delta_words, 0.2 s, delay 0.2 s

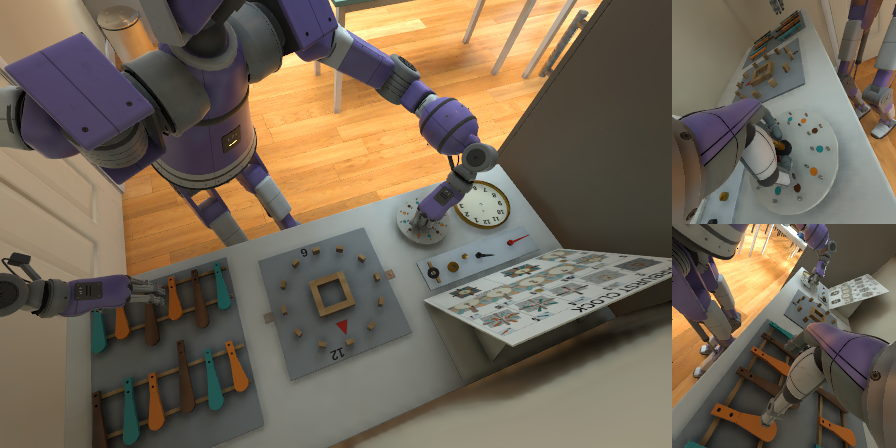R -422 696 185, -1 100 0, 94 1 35, 96, tips 15 -12 123, 21 106 124, 4 106 125, -13 107 122. L 265 767 433, 0 100 0, 76 0 65, 19, tips 17 -23 106, 17 -71 108, 6 -44 74, -10 -40 66. Base. Camera 785, 3 88 48, 100 -3 0

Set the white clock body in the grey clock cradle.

Rt500500500i500500500m500500500r500500500 L right 0 close 7t501495500i500507500m500501501r500500501 B500500500
